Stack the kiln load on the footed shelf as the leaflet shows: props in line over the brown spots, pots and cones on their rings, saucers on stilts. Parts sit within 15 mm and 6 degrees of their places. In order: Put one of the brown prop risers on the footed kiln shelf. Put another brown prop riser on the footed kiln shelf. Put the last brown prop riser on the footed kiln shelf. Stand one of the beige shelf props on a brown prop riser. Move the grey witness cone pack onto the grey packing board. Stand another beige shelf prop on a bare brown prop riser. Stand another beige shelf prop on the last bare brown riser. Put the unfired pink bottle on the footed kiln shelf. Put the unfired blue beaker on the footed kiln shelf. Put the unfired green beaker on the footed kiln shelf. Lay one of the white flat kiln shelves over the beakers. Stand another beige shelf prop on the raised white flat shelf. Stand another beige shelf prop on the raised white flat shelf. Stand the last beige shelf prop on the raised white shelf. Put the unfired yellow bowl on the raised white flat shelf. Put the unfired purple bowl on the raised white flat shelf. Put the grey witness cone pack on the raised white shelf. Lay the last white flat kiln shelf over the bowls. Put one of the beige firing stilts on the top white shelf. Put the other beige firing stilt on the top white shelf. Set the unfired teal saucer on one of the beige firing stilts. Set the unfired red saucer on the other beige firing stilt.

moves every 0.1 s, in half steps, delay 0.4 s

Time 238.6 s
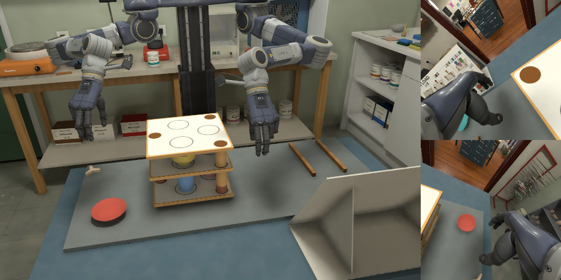C529 R413608459501600500476500403071t514504624i524590625m506590625r490541566l479539559e366568542 L528620451501600500484500599071t514496624i524410626m506411626r490460566l478461560e587575528

hold
L502498501
hold
hold
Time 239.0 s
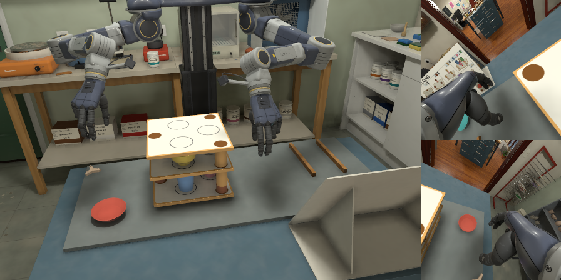C529 R414607459500600500476500403071t514504624i524590625m506590625r490541566l479539559e366568543 L530620452500600500484500599071t514496624i524410626m506411626r490460566l478461560e587575527

hold
Rt501499501i500501501m500499500
Rt501496501i498505501m499486496
Rt500490500i494510500m499466481
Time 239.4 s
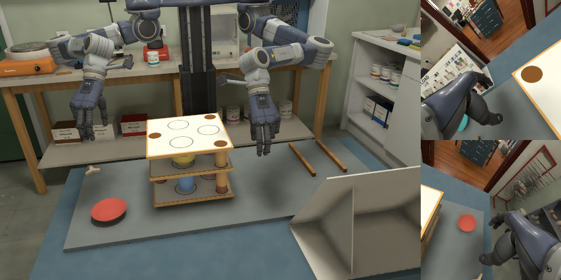C529 R414607459500600500476500403071t514504624i524590625m506590625r490541566l479539559e366568543 L529620451500600500484500599071t514496624i524410626m506411626r490460566l478461560e587575527

Rt501487499i494512498m500460463
Rt501489498i494509497m501471461
Rt500494499m501488474
Ri498502499
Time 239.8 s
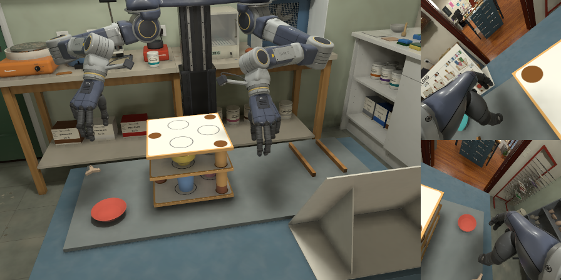C529 R414608459500600500476500403071t515501625i523594626m505580622r490541566l479539559e366568543 L529620451500600500484500599071t514496624i524410626m506411626r490460566l478461560e587575527

Ri499501500m500499493
Rm500500495
hold
Lt500502500i499498500m500504499
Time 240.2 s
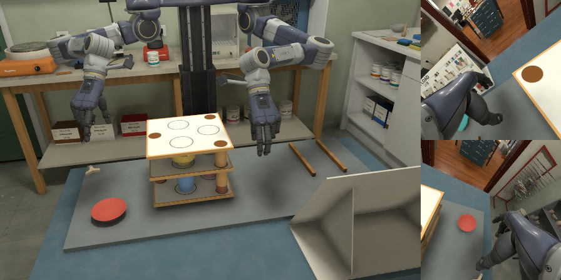C529 R414607459500600500476500403071t515488623i516605623m506544580r490541566l479539559e366568543 L529620451500600500484500599071t514496624i524410626m506411626r490460566l478461560e587575527

Lt501506500i497493500m499519492
Lt501511500i494490500m499540472
Lt501513499i494490499m500539456
Lt500510499i495492498m500523464
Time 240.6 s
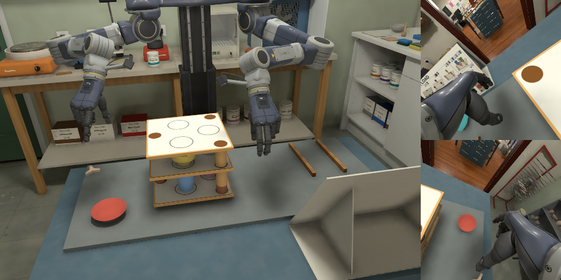C529 R414607459500600500476500403072t515488623i515606623m506544575r490541566l479539559e366568543 L529620451500600500484500599071t514496624i524410626m506411626r490460566l478461560e587575527

Li498495498m500507479
Li499497499m501501491
Li499499500
hold
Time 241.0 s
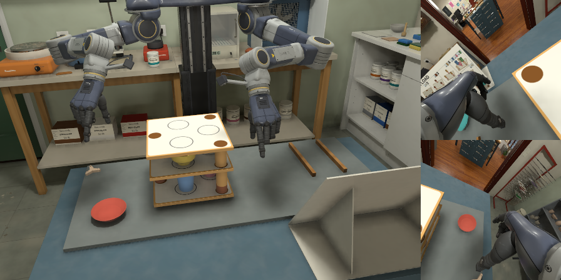C529 R414607459500600500476500403072t515488623i515606623m506544575r490541566l479539559e366568543 L529620451500600500484500599068t515509624i518398625m505454589r490460566l478461560e587575527

hold
hold
hold
hold
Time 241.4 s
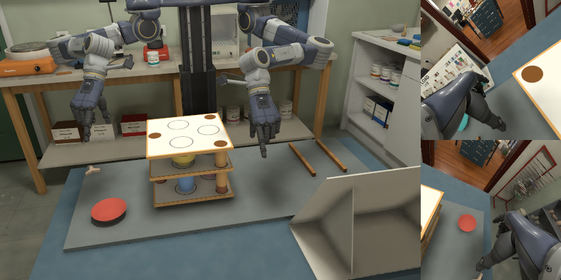C529 R414607459500600500476500403072t515488623i515606623m506544575r490541566l479539559e366568543 L529620451500600500484500599072t515512623i515394624m506456575r490460566l478461560e587575527

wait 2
Rt500512502i500486502 L500498503t500488501i500507501
R500496503t500516501i500482498 Lt500484500i500512501
R499500504500496500500t500514499i500484495 L507500500500496500500t500486498i500512500
R497504508500492500500t500510494i500487485 L516504499500492500500t500489493
R492512511500488500500t501510487i501489486 L526514495500488500500t501488485i500509488
R489520514500482500500t501510485i501490490 L539522492500482500500t501490485i501512482
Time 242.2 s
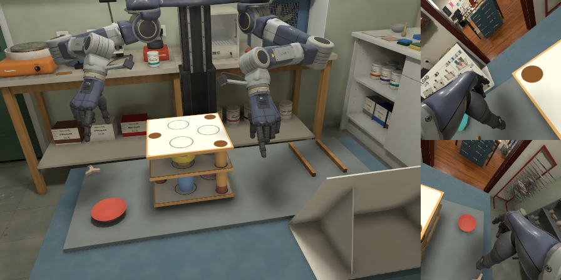C529 R414607459500600500476500403061t515494624i515597625m506544575r490541566l479539559e366568543 L529620451500600500484500599062t515505624i515401626m506456575r490460566l478461560e587575527

R486528519500476500500t501510488i502490496 L550528490500476500500t501489490i501510485
R480532523500470500500t501512494i501494499 L560534487500472500500t500489496i501510493
R478536526500466500500t500507499i500499500e495516556 L568538483500468500500t500496499i500500501e502512507
R477538528500464500500t500503499i501495499m500500499r500500499l500500499e498512553 L570542483500464500500t500495498i500503498m500500498r500500499l501499499e499510504
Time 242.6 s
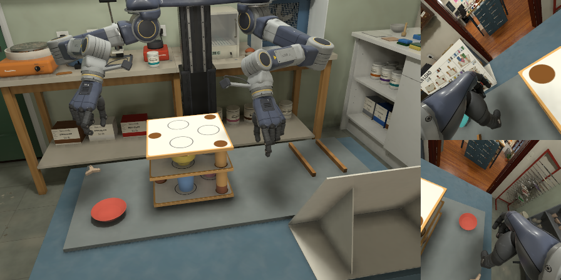C529 R412609461500600500483500401034t516511616i516577610m506544575r490541566l479539559e365569546 L533622450500600500477500597036t516487613i515416619m506456575r490460566l478461560e587576528

R475538526498464499500t500498499i500498500l500499500e501512548 L572540481498464499500t500501500i501504499m500500499r499500500l501500500e495514504
R476538525498464499500t500501499 L572542481498466499500t500499500i501506499e492516501
R475540526500466500500i500498499l500500501 L572542481500466500500i500505500m500500501r500500501e490512497
R477540528500464500500t500507498i501493497m500500498r500500498l501501498 L570540483500464500500t500498499i500503499r501500500
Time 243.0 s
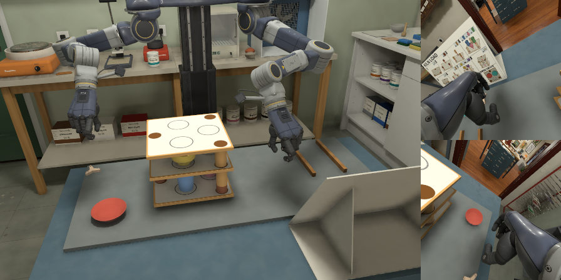C529 R408617465500600501507501400020t517523607i517571608m506544575r490541566l479539559e364573557 L547630447500600501455500589022t517478607i516425609m506456575r490460566l478461560e588579530

R478538526500464500500t500501500i500499500m500500501r500500501l501500500 L568538483498466499500t501491498i501508497m500500498r500500497l500499498
R476538525500464500500t501501500i500503501m500500501 L562536484498470499500t501500500i500501500m500500501r499500500l500499500
R475540526500464500500l500500501 L554530488500474500500t501497499i501504499m500500499r500500499l500500499
R475538526499464502500 L542524491500478500500t500503501i499496502m500500501r500500502l500500501
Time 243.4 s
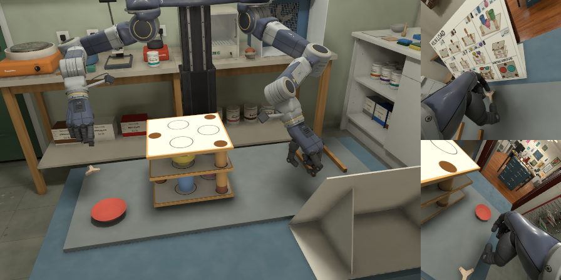C529 R402626471500600500533500406017t516524606i517567607m506544574r490541565l478539559e365576567 L563639442500600501433499574018t516477606i517431607m506457574r490460566l479461560e587582530

R477538528499464502500 L529516494498486499500
R478538526500464500500e505512494 L518510496498492499500m500500501r500500501
R479536524500464500500 L510504500
R480534523500466500500 L503500502500498500500
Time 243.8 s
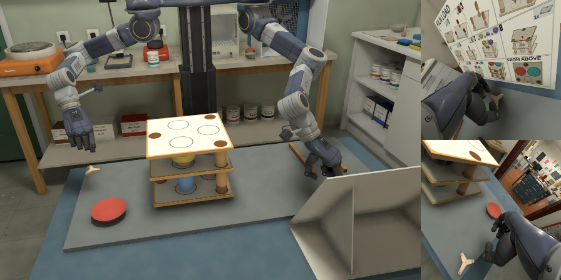C529 R397635476500600500557500418015t517526606i518568607m506544574r490541566l479539559e367581572 L575647439500600501418499558012t518473605i518435606m506457573r490460565l479461559e583585528

R483530520500472500500
R485522516499480502500
R490514513500486500500
R494508508502490501500
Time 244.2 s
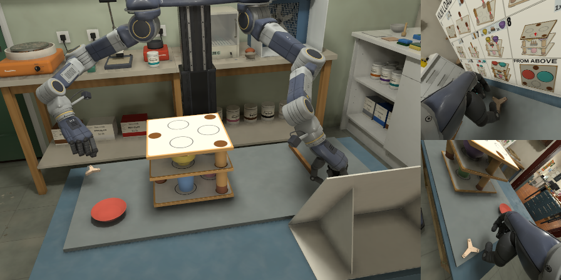C529 R392644481500600500577500437015t517526606i518569607m506544574r490541566l479539559e368585572 L579649438500600500415500553015t517474606i517431608m506457574r490460566l479461559e581585527

R498504503
hold
hold
hold
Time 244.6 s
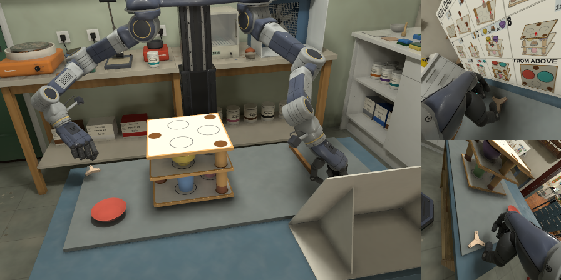C529 R389649484501600500586499448015t517526606i518569607m506544574r490541566l479539559e369587571 L579649438500600500415500553015t517474606i517431608m506457574r490460566l479461559e581585527

R502506504 L500506503
R502514504 L502516501
R502526504 L503528502
R502536504e506514495 L503536502
R502544504e506514492 L502542504e488510499
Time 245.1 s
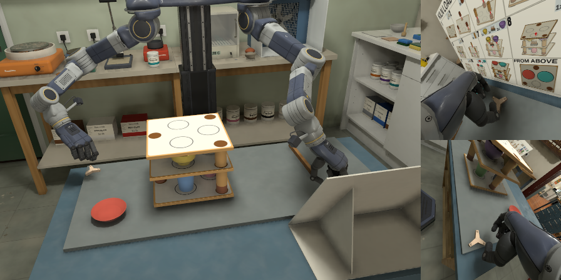C529 R388649484500600500586500449015t517526606i518569607m506544574r490541566l479539559e369587570 L579649438500600500415500553015t517474606i517431608m506457574r490460566l479461559e581585527

R500542503 L502542504497500500500e488510496
R503534502 L502534501
R503524502 L500522503
L502510504
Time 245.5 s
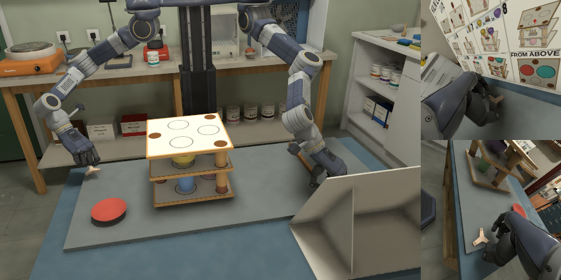C529 R388656484500600500586500449015t517526606i518569607m506544574r490541566l479539559e370590570 L579656438500600500415500553015t517475606i517431608m506457574r490460566l479461559e579587526

R500500503498498499500
R500498503 L500500503
hold
hold
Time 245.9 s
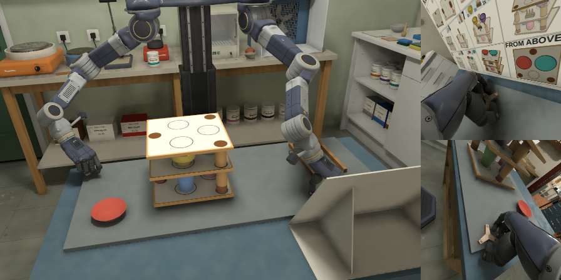C529 R389663485500600500586500449015t517526606i518569607m506544574r490541566l479539559e372593569 L579663438500600500415500553015t517475606i517431608m506457574r490460566l479461559e576589526

hold
hold
R500498500
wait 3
L502500501t500495500i500505500
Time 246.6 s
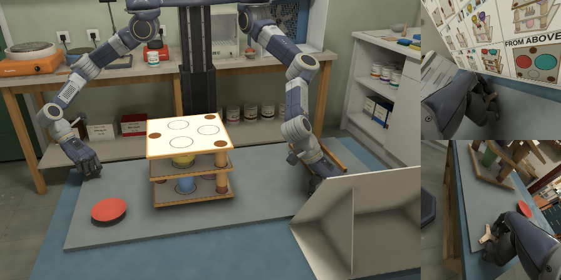C529 R388663485501600500587499450015t517526606i518569607m506544574r490541566l479539559e372593569 L579663438500600499415500553015t517475606i517431608m506457574r490460566l479461559e576590526

L502502501
Li501505500
Li501505500
Li500505500
Lt500499500i500505500
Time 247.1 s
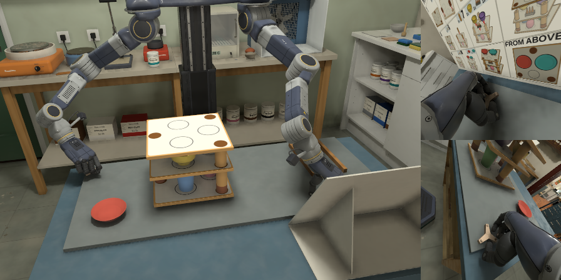C529 R388663484501600500587499450015t517526606i518569607m506544574r490541566l479539559e372593568 L579663438500600499415500553012t517472606i517434608m506457574r490460566l479461559e576590526

Lt500497500i500505500
Lt501496500i501505499
Li501506499
Lt500499499i500502498
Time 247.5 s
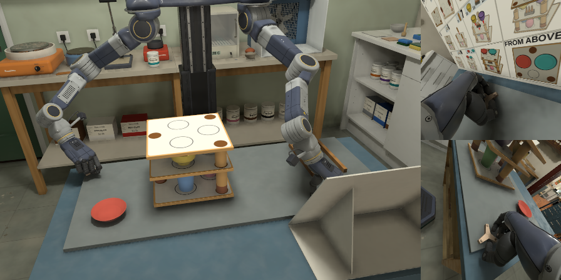C529 R388663484501600500587499450015t517526606i518569607m506544574r490541566l479539559e372593568 L579664438500600499415500553006t517469606i518439608m506457574r490460566l479461559e576590526

L500496503t500497498i501504497m500500497r500500497l500500498
L500492503l501500497
L496484505500502500500t500496498i501505498m500500497r500500497
L488478509500504500500m500500497r500500497l501499498
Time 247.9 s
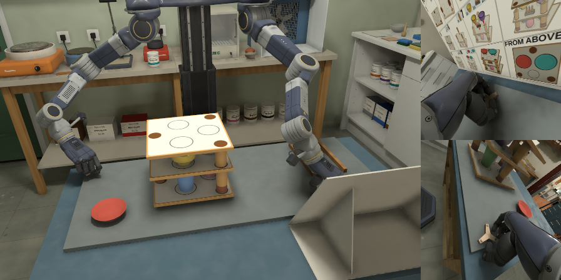C529 R388663484501600500587499450015t517526606i518569607m506544574r490541566l479539559e372593568 L579664438500600499415500553003t518467607i519443609m506457574r490460566l479461559e576590526

L474468515500506500500m500500497r500500497l500500498
L460458520500508500500
L446448525502512501500m500500497r500500497l500500498
L434442528502516501500e518486506
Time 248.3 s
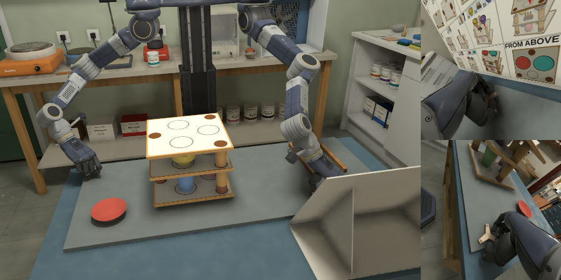C529 R388663484501600500587499450015t517526606i518569607m506544574r490541566l479539559e372593568 L578661438500600499416500554002t518467606i519442608m506457571r490460563l479461557e577589526

R500498503 L426440532500518500500e514482501
L421440536500518500500m500499498r500499499l500499499e508484496
L418438536502518501500e502484491
L419438535502518501500e495482486
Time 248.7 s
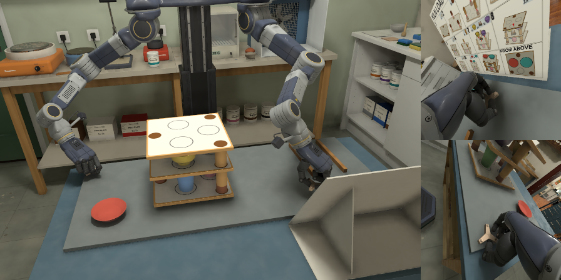C529 R388663484501600500587499450015t517526606i518569607m506544574r490541566l479539559e372593568 L568652442500600500420500560002t518467606i519442609m506456567r490460560l479460554e581588529

L419438535502518501500r499499499e489480482
L419438535502518501500e484480478
L418438533502518501500e479478474
L419438535500518500500e475478474
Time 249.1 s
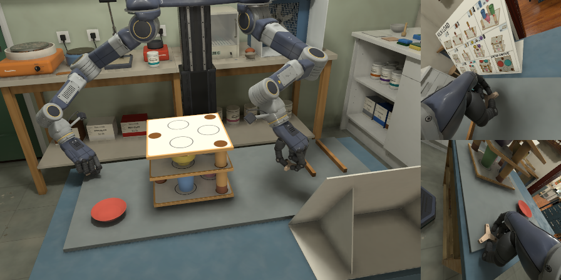C529 R388663485501600500587499450015t517526606i518569607m506544574r490541566l479539559e372593568 L550638449500600499429500570003t518467606i519442609m506456565r490459558l478459553e584585529

L418442536500518500500e470480473
L418446536500518500500e464480471
L415456537502520501500e460480470
L411466539502520501500e454482471
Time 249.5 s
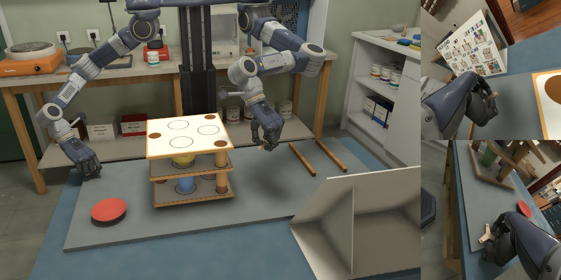C529 R388663484501600500587499450015t517526606i518569607m506544574r490541566l479539559e372593568 L532625456500600500439500579003t518467606i519442609m506455565r490459558l478459553e581580524

L409480542500520500500e448490473
L407490541500522500500e442496477
L404498541502522501500e438498479
L404502541502522501500e434498481
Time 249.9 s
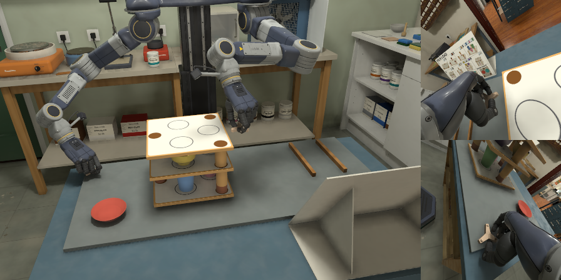C529 R388663484501600500587499450015t517526606i518569607m506544574r490541566l479539559e372593568 L513614464500600500451500587003t518467606i519442609m506455565r490459558l478459553e574576518

L407506541500520500500e432500484
L413506540500520500500e434498488
L426504535499518502500
L442502527499514502500
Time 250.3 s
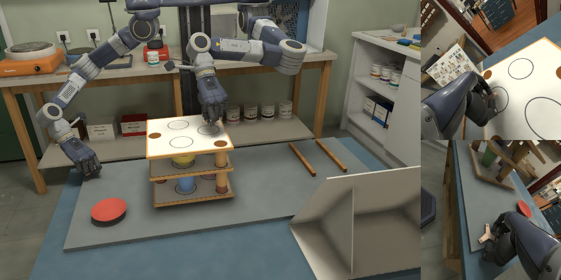C529 R388663484501600500587499450015t517526606i518569607m506544574r490541566l479539559e372593568 L492612472500600500466500594003t518467606i519442609m506455565r490459558l478459553e561574513

L460502520500508500500
L476502512502506501500
L490500507
hold
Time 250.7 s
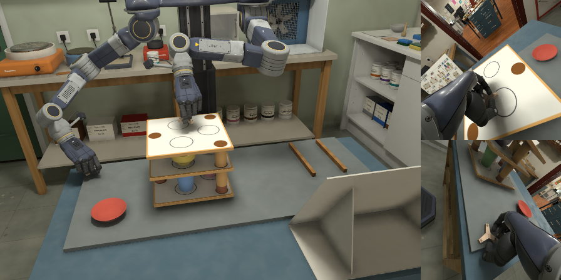C529 R388663484501600500587499450015t517526606i518569607m506544574r490541566l479539559e372593568 L474614480500600500480500598003t518467606i519442609m506455565r490459558l478459553e547574510

hold
hold
L502502501497500500500
L500508500
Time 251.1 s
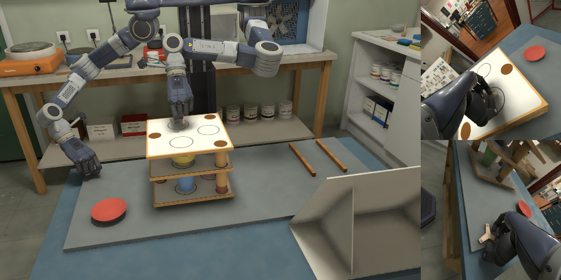C529 R388663484501600500587499450015t517526606i518569607m506544574r490541566l479539559e372593568 L468614482500600501483499599003t518467606i519442609m506455565r490459558l478459553e542574510

L500514500
L502516501498498499500
L502514501
L502510501
hold
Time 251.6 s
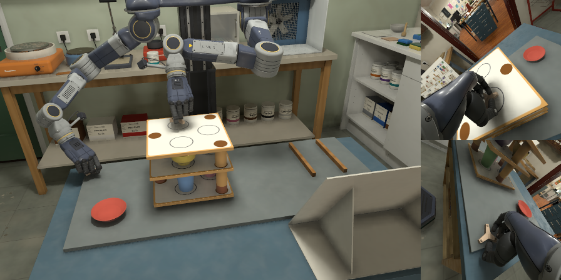C529 R388663484501600500587499450015t517526606i518569607m506544574r490541566l479539559e372593568 L468615481500600500483500599003t518467606i519442609m506455565r490459558l478459553e542575510

hold
R502500501t500504500i500495500 L502500504t500499499i501503498
R502502501 Lt499500500i500501500
Rt500504500 Lt500502500i500499500
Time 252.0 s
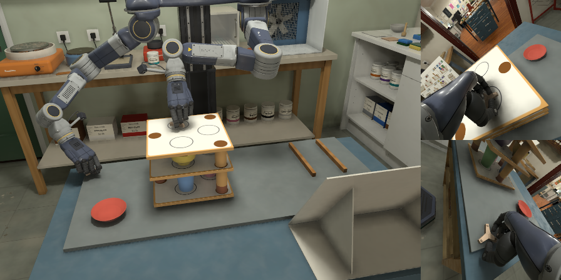C529 R388663484501600500587499450015t517526606i518569607m506544574r490541566l479539559e372593568 L468618481500600499483501598003t518467606i519442608m506455565r490459558l478459553e542576510

Ri500495500 Lt500504501i499497500
Rt500502500 Lt500505501i499495500
Rt500502500i501495500 L502498501t500507500i499490500m500501502r500500502l500500502
Rt500503500i501495500 L502492501i499490500m500501505r500502503
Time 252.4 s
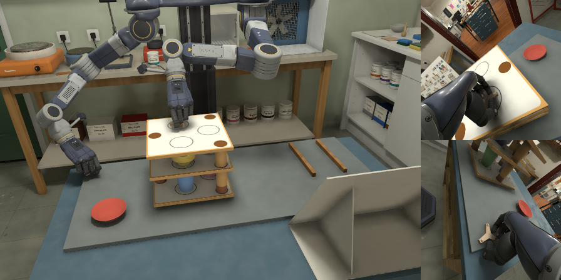C529 R388664484501600500587499450010t517529606i518565607m506544574r490541566l479539559e372593568 L468618481500600499483501598003t517467606i519442608m506455565r490459558l478459553e542576510

Rt500503500i501495500 L504484501t500502499i499492499m500500506r500501506l501502503e501486496
Rt500503500i500495500 L510476500i500499500m500500506l501502503
Rt500500499i500499499r500500499 L521470498t500499500m500500504l501501504
R502496504t500502498i500497497m500500497r500500497l500500498 L536470495500498500500i500502500m500500503r500500502l501501502
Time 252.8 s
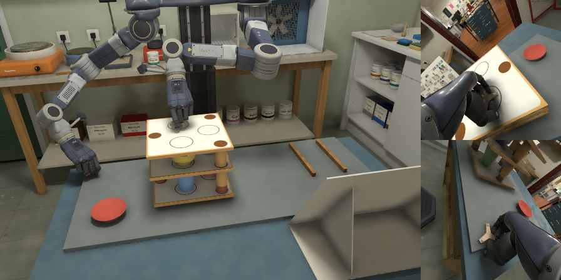C529 R388664484501600500587499450005t517532606i518560608m506544574r490541566l479539559e372593568 L468618481500600499483501598013t518474607i518435608m506456566r490459559l478459554e542576510

R503492502 L553476489500496500500r500500502l500500502
R507484500499502502500t501504499i501496499m500500497r500500497l501500497 L572486484500494500500i500501500
R514476498499504502500m500500497r499500497 L590498480500492500500e575502513
R526464492500508500500m500500497l501501498 L600510477500492500500e586506522
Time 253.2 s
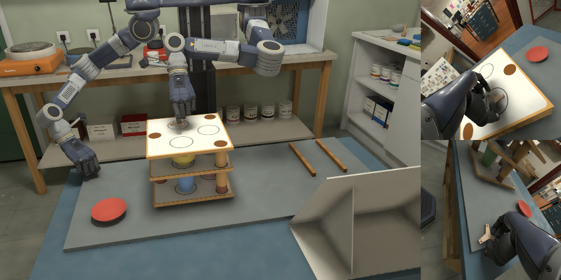C529 R388663484501600500587499450003t517532606i518558608m506544574r490541566l479539559e372593568 L471613481500600499482501598015t518474606i517431608m506456573r490460564l479461558e544574509

R537454488500510500500i500496498m500500497r500500497l500500498 L602516477500494500500e587512530
R550444483500514500500 L604522478500494500500e584514538
R561436478500518500500m500500497r500501497l500500498 L602524477500492500500e580514543
R569432474500522500500 L602526477500492500500e575512546
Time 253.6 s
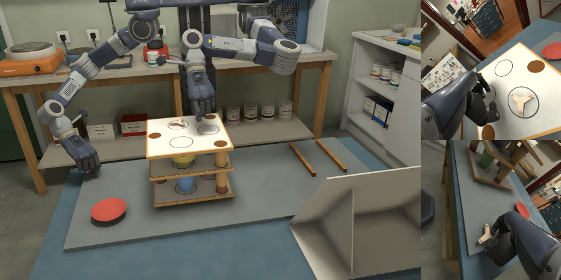C529 R390660484500600500585500448002t518534606i519557608m506544570r490541562l479539556e372592569 L488611476500600499477501597014t517474606i517432608m506456574r490460566l478461559e557574511

R575430473500524500500 L602530477500492500500
R576428475500522500500m500501499r500501499l500501499 L601532475500492500500
R575428473498522499500e485464456 L600536477500494500500e555514553
R575430473498524499500 L600536477500494500500e551510553
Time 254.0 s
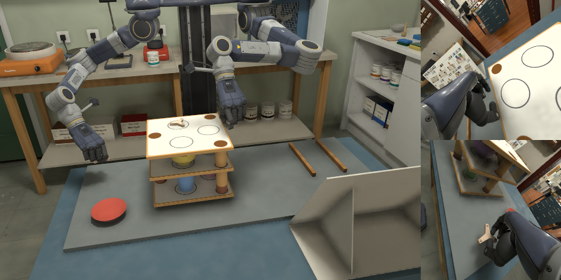C529 R402647479500600500579500438002t518534606i518557608m506544566r490541559l479540554e370588569 L510616471500600499472501596014t517474606i517432608m506456574r490460566l478461559e576576520

R575430473500524500500 L600536477500492500500e542510551
R576432472500524500500 L600536477498492499500e534512548
R579436471498524499500 L600536477498492499500e529510544
R582448471498526499500 L600536477499492502500e524508541
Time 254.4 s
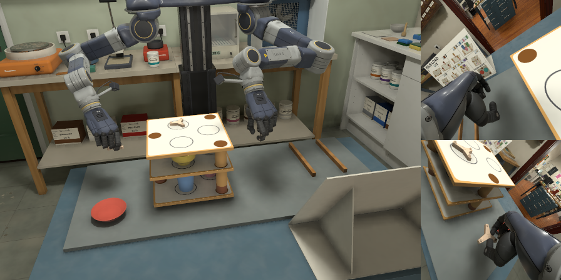C529 R418632473500600500567500426002t518534606i518557608m506545565r490542558l478541553e366581562 L533624465500600500467500595014t517474606i517432608m506456574r490460566l478461559e589580531

R583460469500526500500 L600536477499492502500e519508534
R588474469500528500500 L600536477500492500500e514508528
R591486465500528500500 L598534476498494499500e510506523
R591498465500528500500 L598534476498494499500e506504515
